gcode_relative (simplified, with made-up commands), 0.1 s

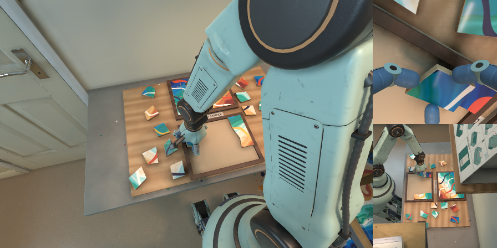R 297 109 48, 1 0 -100, 100 1 1, 44, tips 0 -27 133, 28 13 134, -29 13 134. Base. Camera 37 195 685, 47 -11 -87, -23 -97 0

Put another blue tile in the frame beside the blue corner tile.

G91 G1 X0.1 Y0.5 Z-2.3 A-0.1 B-0.4 C-0.2 S29.2
